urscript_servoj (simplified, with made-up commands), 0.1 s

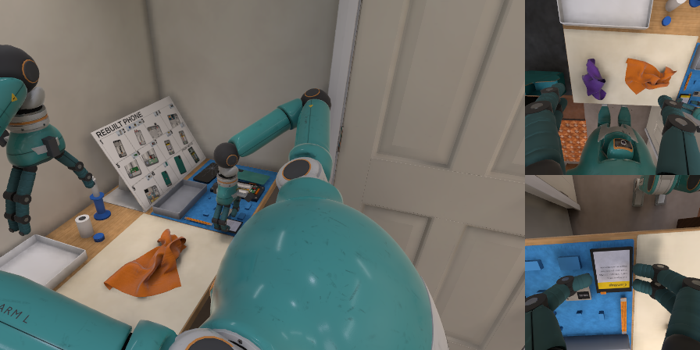R joints 94 111 -83 140 91 -68 -38, 326 -344 20, 0 0 -100, 1 100 0, 51, tips 0 -35 131, 12 33 133, -12 34 132. L joints 131 44 -60 80 -71 115 -17, 481 45 313, 0 0 -100, 0 -100 0, 126, tips 0 75 145, 12 -74 147, -12 -74 147. Torso joints 400. Base. Camera -37 379 664, 29 -81 -50, -94 -34 2
right: servoj([1.6484, 1.9335, -1.4572, 2.4462, 1.5849, -1.1914, -0.6599])
right: rq_move(151)
right: set_thumb([0.000, -0.035, 0.131])
right: set_index([0.012, 0.033, 0.133])
right: set_middle([-0.012, 0.034, 0.132])
left: servoj([2.2926, 0.7754, -1.0432, 1.4041, -1.2441, 2.0014, -0.3050])
left: rq_move(0)
left: set_thumb([0.000, 0.075, 0.145])
left: set_index([0.012, -0.074, 0.147])
left: set_middle([-0.012, -0.074, 0.147])
set_torso([0.400])
set_base([0.000, 0.000, 0.0000])

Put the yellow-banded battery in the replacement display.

right: servoj([1.6462, 1.9285, -1.4569, 2.4488, 1.5800, -1.1924, -0.6603])
right: set_thumb([0.000, -0.035, 0.132])
right: set_index([0.012, 0.034, 0.133])
set_base([0.000, 0.000, 0.0001])
